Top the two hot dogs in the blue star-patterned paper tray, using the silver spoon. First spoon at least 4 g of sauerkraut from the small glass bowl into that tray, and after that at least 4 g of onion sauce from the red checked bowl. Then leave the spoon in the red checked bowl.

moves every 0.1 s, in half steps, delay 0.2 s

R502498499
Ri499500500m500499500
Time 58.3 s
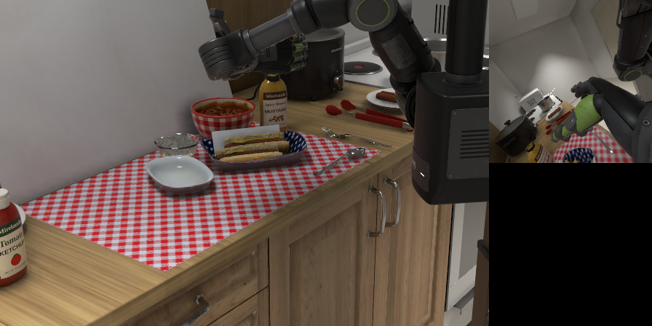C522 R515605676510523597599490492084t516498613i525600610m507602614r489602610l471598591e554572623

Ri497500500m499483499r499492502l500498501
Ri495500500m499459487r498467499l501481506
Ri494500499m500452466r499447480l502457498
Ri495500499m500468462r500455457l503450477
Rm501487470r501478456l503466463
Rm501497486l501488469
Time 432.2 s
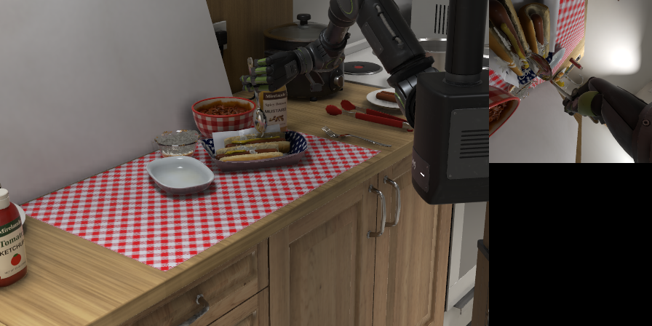C522 R498637721405515527474507404000t517550611i528556611m506550614r488548555l474545551e558578673

R515508529473508511500
R515508526473510511500
R515510526473510511500
R515510526475508510500
R511508517482506506500
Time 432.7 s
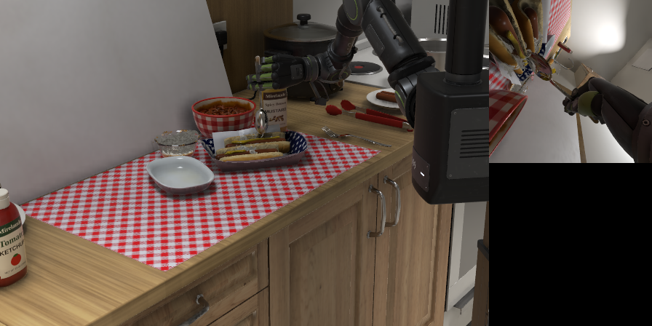C522 R502639729406513530468481407000t517550611i527556611m506550614r488548555l474545551e563584684

R504502505
hold
hold
hold
R484472492513502490500e484476472
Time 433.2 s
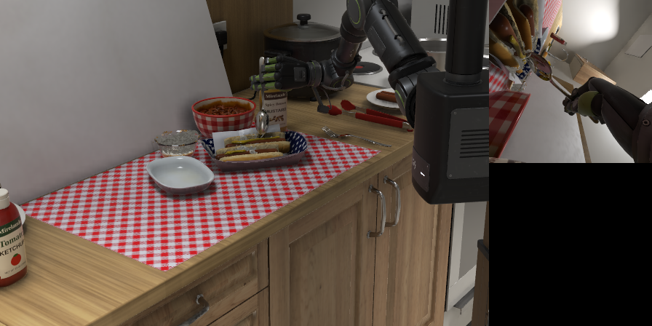C522 R503641732406513532466470411000t517550611i527556611m506550614r488548555l474545551e566587688

R469446489524506482500e461454439
R453436486530510477500e447452422
R446444489530510477500e454466427
R440454498530512477500e463478435
R438466505527514476500e466488443
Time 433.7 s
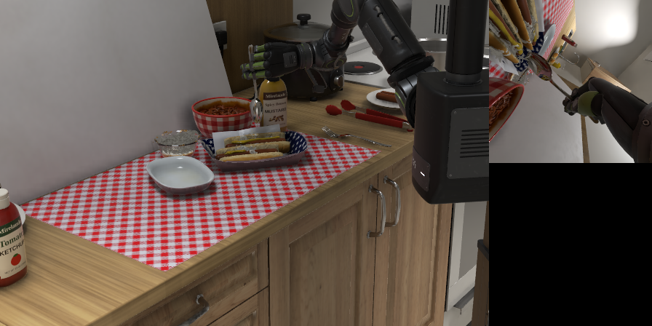C522 R497632731410518539459489410000t517550611i528556611m506550614r488548555l474545551e559580678

R433478511526516478500e469496456
R430490514527516479500e469504466
R425498520531520484500e464512473
R423502524530522487500e459520476
R421506526531522491500e457528480
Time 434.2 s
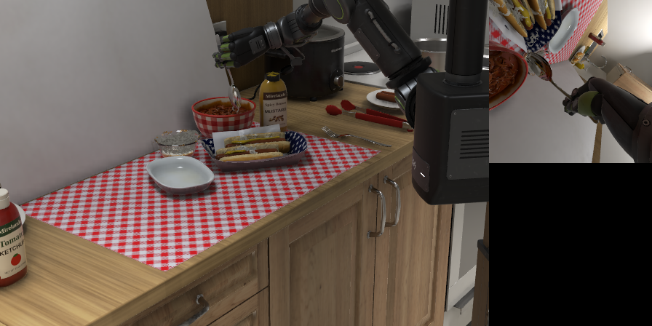C522 R480626734420524555449520416000t517550611i528556611m506550614r488548555l474545551e550577664

R425512528529522492500e459534486
R448524520522516496500e468532494
R474534512512510499500e478526504
R498540507504504499500
R505542504
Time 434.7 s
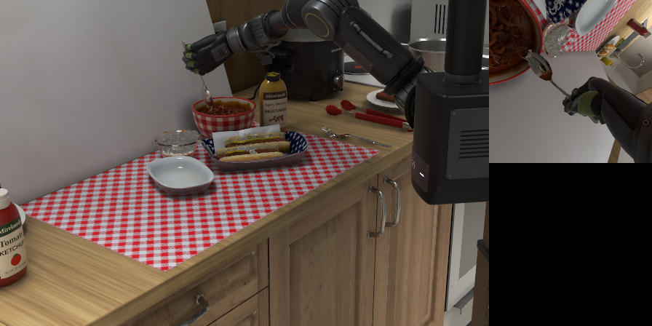C522 R463630741432515572438541433000t517550611i528556611m506550614r488548555l474545551e540584659

R508534501
R507528499
R507524499504500499500
R507524499
R509524498505500496500e491512502
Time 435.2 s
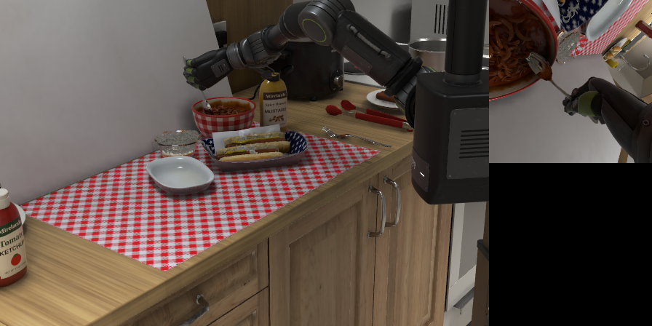C522 R463639742433514573438542434000t517550611i528556611m506550614r488548555l474545551e539587662

R509524498505500496500e492512499
R506522498506500495500e490512497
R503520498507500492500
R502520496510500490500
R501522494511500489500
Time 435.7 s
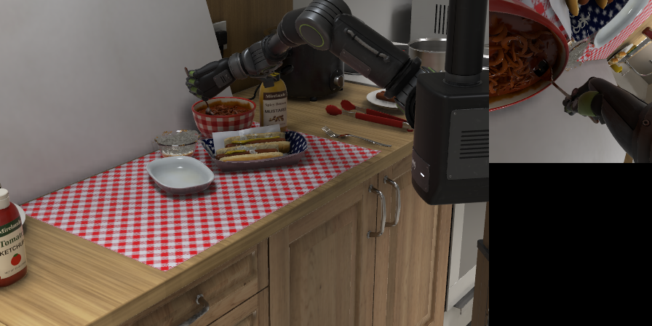C522 R464645742433513573439548436000t517550611i527556611m506550614r488548555l474545551e537590662

R499520496512500483500
R500518497512500480500
R502516499514500479500
R503514500514498479500
R506512501512498480500
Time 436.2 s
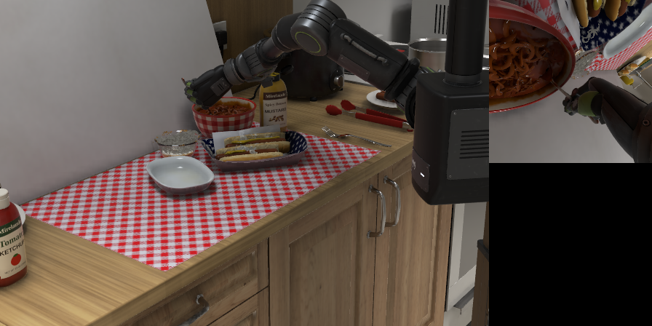C522 R464650741435514574447561441000t517550611i527556611m506550614r488548555l474545551e534592659

R507510502512500483500
R506512501514500479500e485518481
R502512496518496474500i496488496m499493497e483520475
R500508490519492473500e485518474
R498504484520490474500i495488495m499494497
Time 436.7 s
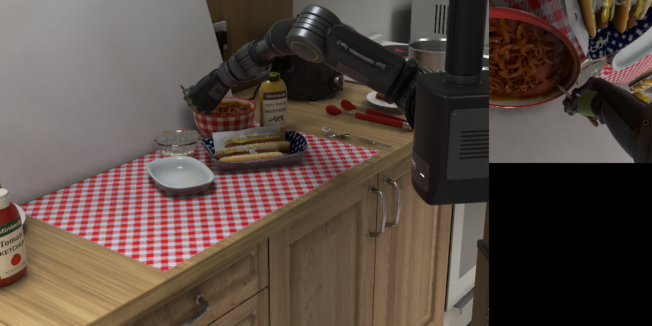C522 R464653741437517575460576449000t517550611i528556611m506549613r488548555l474545551e532594655

R499502483520486474500m499496498
R500500480520484474500
R502500476522484476500
R503500475521484478500
R504500476521482478500i497488496m498494497
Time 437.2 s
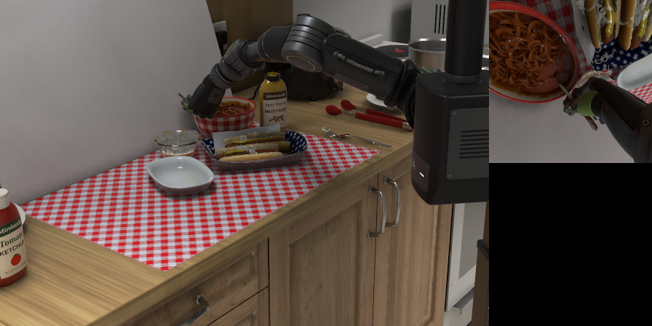C522 R463655737433520571485591461000t518549612i527557611m507549614r488548555l474545551e529598648

R507500477523480477500
R509500475524482476500
R510500477527482476500e495514461
R511496479527482479500e496514462
R512494480527484479500
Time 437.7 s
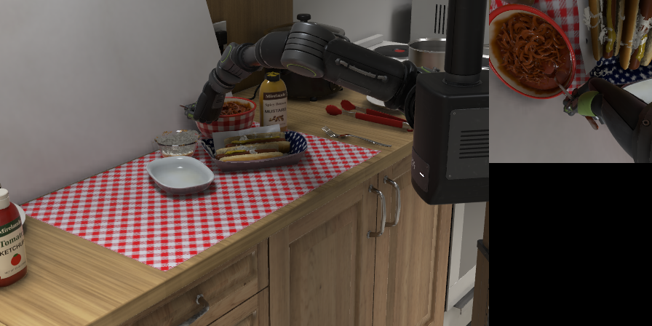C522 R464656731426520564508597479000t518549612i527558612m507549613r488548555l474545551e528599640

R509486483525486480500
R506480485523488484500
R506476488522490486500
R504474489519494488500
R502482493512496493500
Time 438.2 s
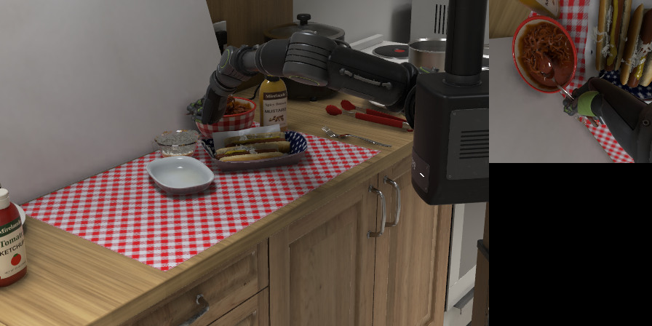C522 R466653727421519558526597503000t518549612i527557611m507549614r488548555l474545551e527601631

hold
R503498500500500500500
hold
hold
R502496496
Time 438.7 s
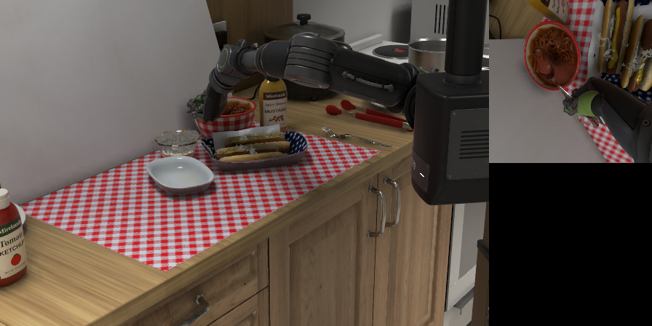C522 R466651726420519557530595511000t518549612i527557611m507549614r488548555l474545551e528602628

hold
hold
Rt501518491m499496497
hold
hold
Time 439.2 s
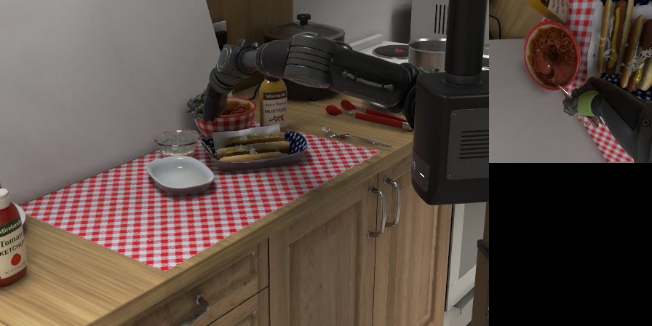C522 R466651726420519557530595510000t518549612i527557611m507549614r488548555l474545551e528602628

hold
hold
hold
hold
hold
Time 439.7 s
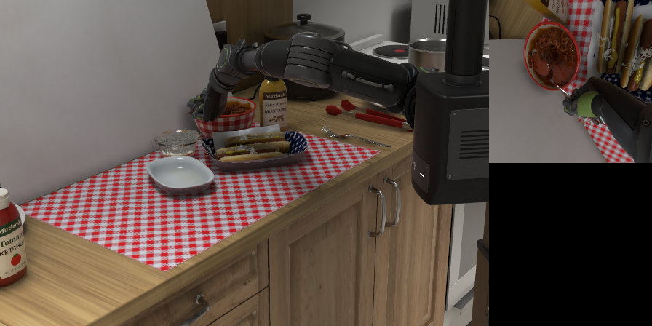C522 R466651726420519557530595510000t518549611i527556611m507549613r488548555l474545551e528602628

hold
hold
hold
hold
hold
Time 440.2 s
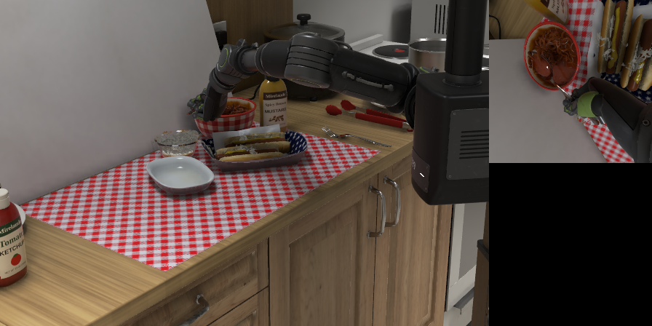C522 R466651726420519557530595510000t518549611i527556611m507549613r488548555l474545551e528602628

hold
Rt501518492m499496499
hold
hold
hold
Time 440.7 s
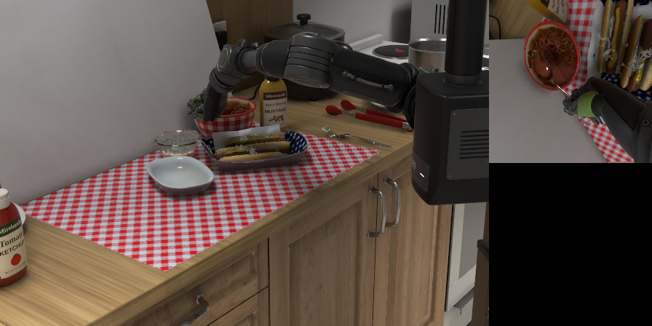C522 R466651726420519557530595510000t518549612i527556611m506549614r488548555l474545551e528602628

hold
hold
hold
hold
hold
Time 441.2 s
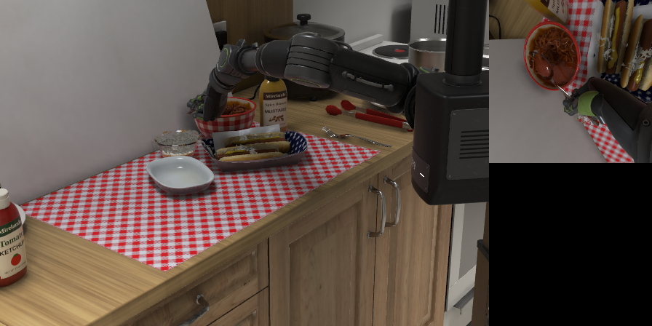C522 R466651726420519557530595510000t517549612i527556611m506549614r488548555l474545551e528602628

hold
hold
hold
hold
hold
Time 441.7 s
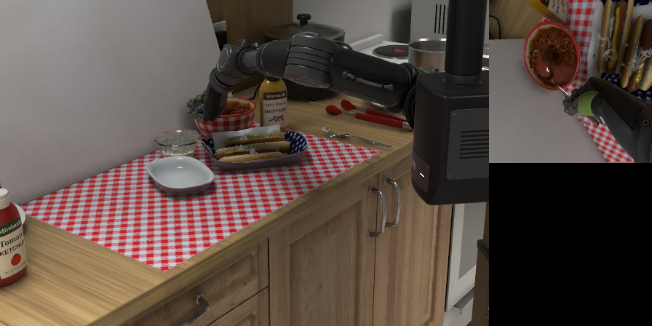C522 R466651726420519557530595510000t517549612i527556611m506549614r488548555l474545551e528602628

hold
hold
hold
hold
hold
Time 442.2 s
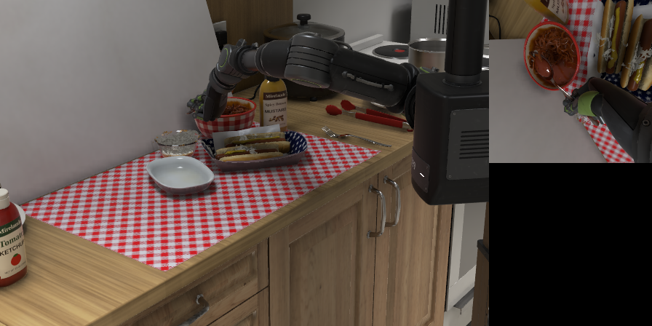C522 R466651726420519557530595510000t517549612i527556611m506549614r488548555l474545551e528602628

hold
hold
hold
hold
Re507476512
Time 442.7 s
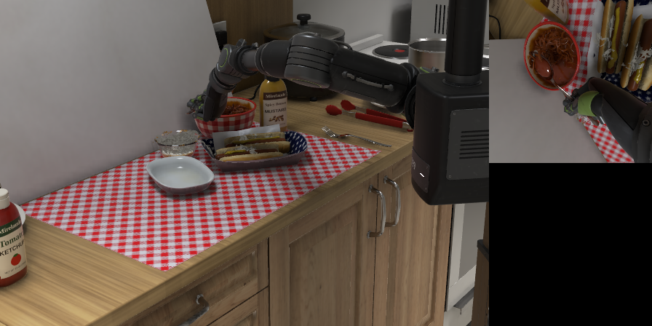C522 R466651726420519557530595510000t517549612i527556611m506549614r488548555l474545551e528602628

Re516454523
Re520446530
Re520454532
Re521458534
R504500492502500499500e521464527
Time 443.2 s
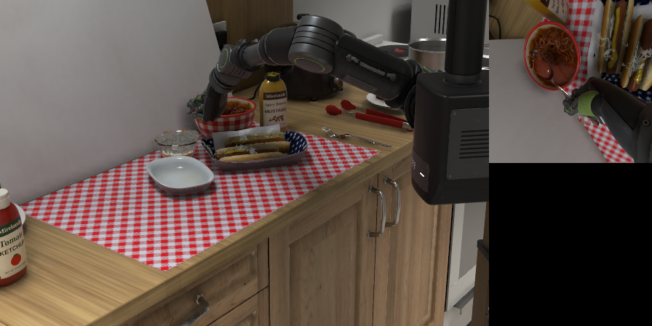C522 R466651726420519557530595510000t517549612i527556611m506549614r488548555l474545551e530594632

R514508469508500497500e519472495
R526518445511498494500
R529518430511498494500
R530516428
R527516431500498500500
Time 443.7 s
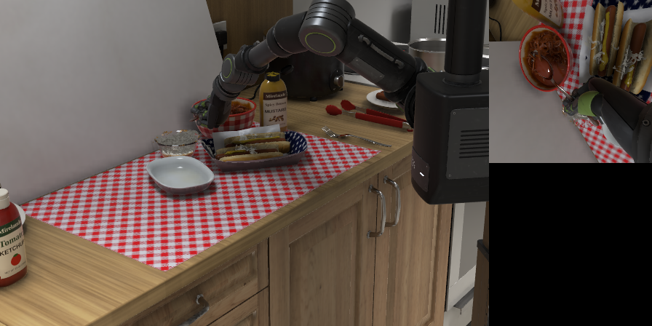C522 R469653719420518557532593515000t517549612i527556611m506549614r488548555l474545551e536586633

R529516432496498501500
R527510434490498503500
R524506433482498506500
R522500437475496510500
R521496446470498513500
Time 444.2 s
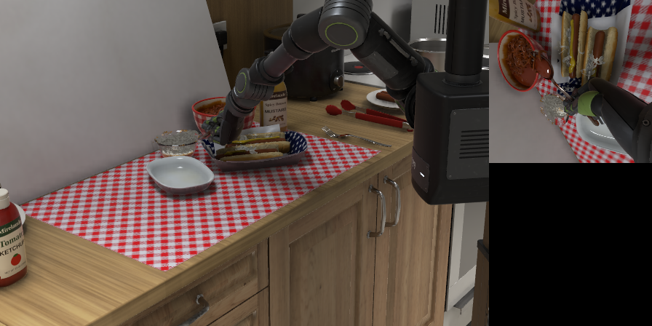C522 R476657702419519556531594513000t517549612i527556611m506549614r488548555l474545551e543580624

R516488462467498516500
R509480483465500517500
R506474498464500515500
R505470506462500517500t500518492
R506470511463502518500
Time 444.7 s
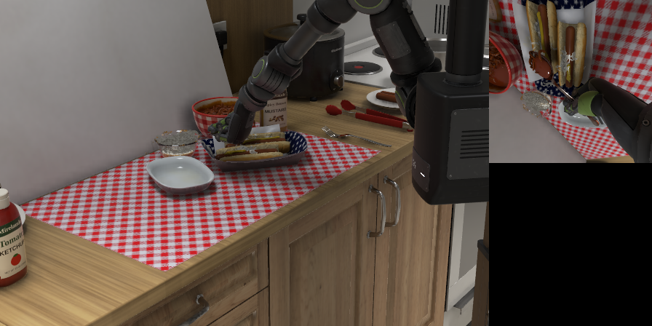C522 R479655692416523549518597487000t517549612i527556611m506549614r488548555l474545551e557568637

R507470515463502518500e533492543
R508472517465502517500e516496521
R509472518465502517500e506498508
R509472521465504517500e498502507
R510474523466504519500e492504509
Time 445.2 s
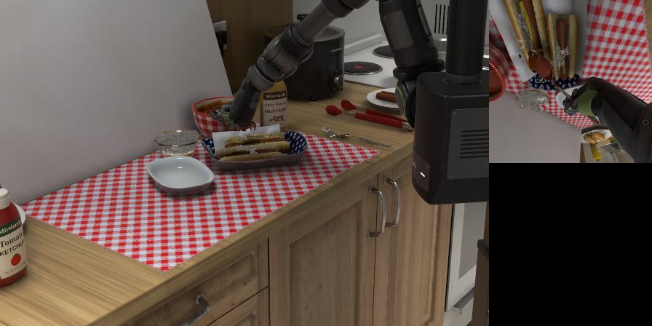C522 R481648695413524542503590456000t517549612i527556611m506549614r488548555l474545551e566565648

R511476527466504519500e487506513
R511478527466504519500e483508518
R512478529465504517500e480512520
R515480529465504517500e477514523
R516482531466504519500e476516528
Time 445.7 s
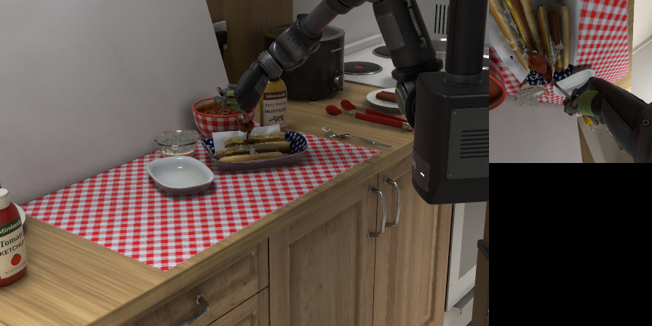C522 R483642702410523538488571430000t517549612i527556611m506549614r488548555l474545551e564566650

R514484532466504519500e476518531
R516486533465504520500e474522535
R517488535465504520500e474526538
R519490534466504519500e483526543
R519492534466504519500e488528547
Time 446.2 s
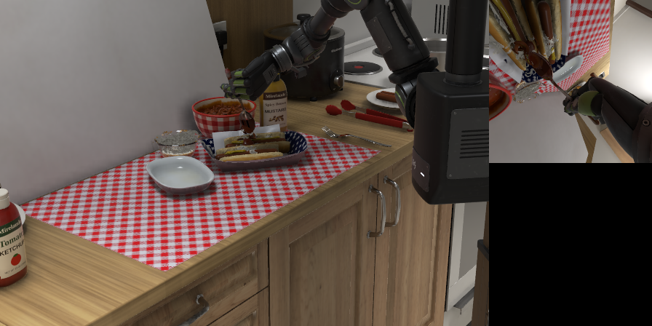C522 R487638711408520535476543413000t517549612i527556611m506549614r488548555l474545551e558570657

R519496534466506519500e494528551
R520498535466506519500e506528556
R520500535465506520500e517528561
R519500531468504517500
R512500519481502512500
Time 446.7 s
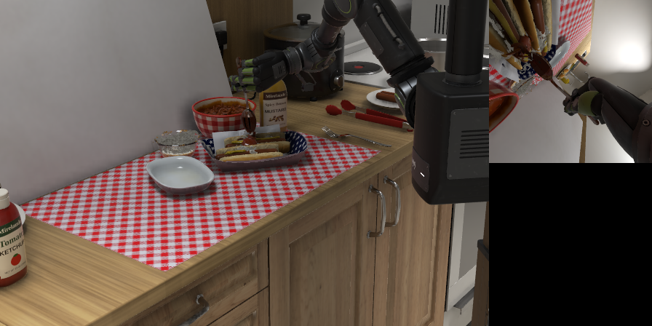C522 R492637720407515533468510406000t517549612i527556611m506549614r488548555l474545551e556576669

hold
hold
hold
hold
hold
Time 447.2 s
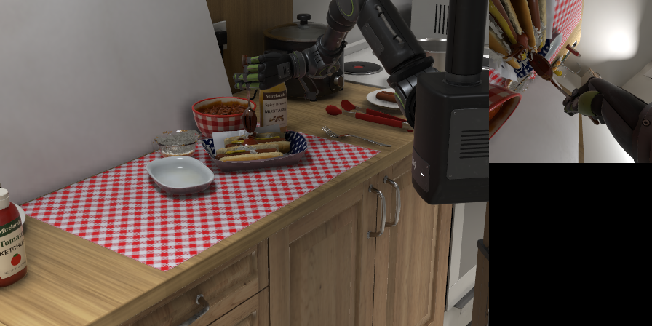C522 R494637723406512533467497406000t517549612i527556611m506549614r488548555l474545551e559580676

hold
hold
hold
hold
hold
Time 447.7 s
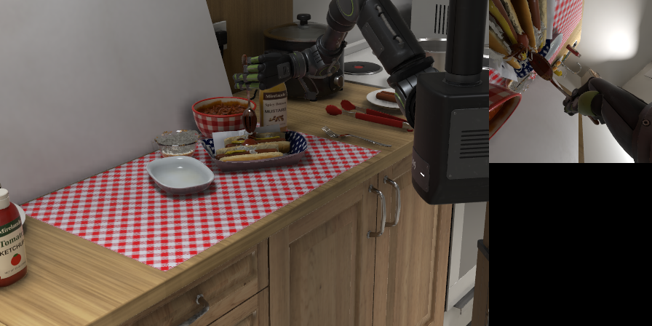C522 R494637724406513533467497406000t517549612i527556611m506549614r488548555l474545551e559580676

hold
hold
hold
hold
hold
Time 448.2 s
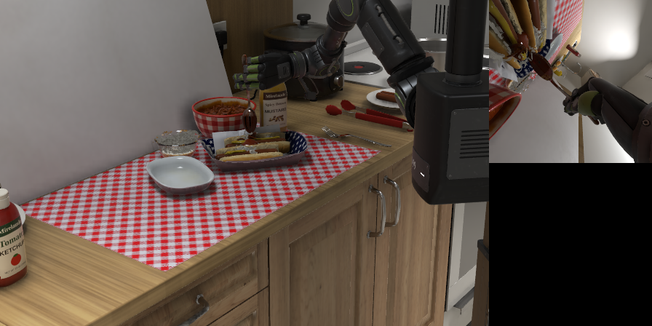C522 R494637724406513533467497406000t517549612i527556611m506549614r488548555l474545551e559580676

hold
hold
hold
hold
hold
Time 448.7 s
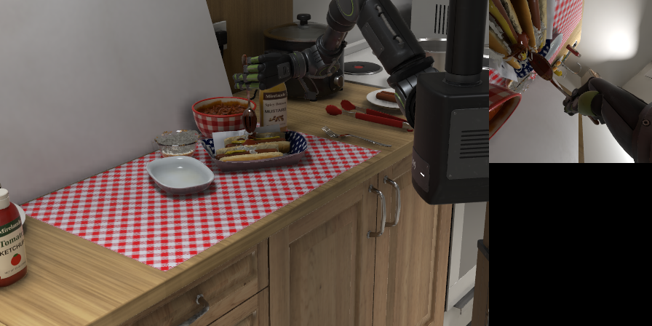C522 R494637724406513533467497406000t517549612i527556611m506549614r488548555l474545551e559580676

hold
hold
hold
hold
hold
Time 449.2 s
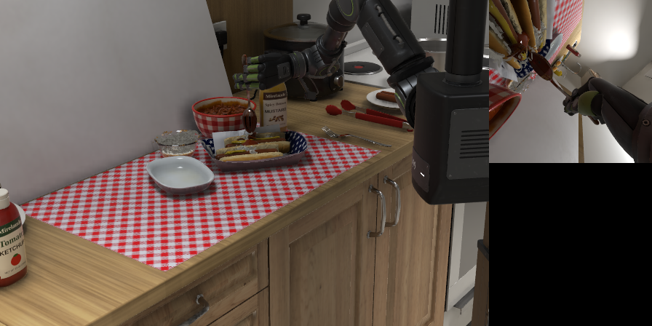C522 R494637724406513533467497406000t517549612i527556611m506549614r488548555l474545551e559580676

Rm499495497
hold
hold
Rm501493496
hold
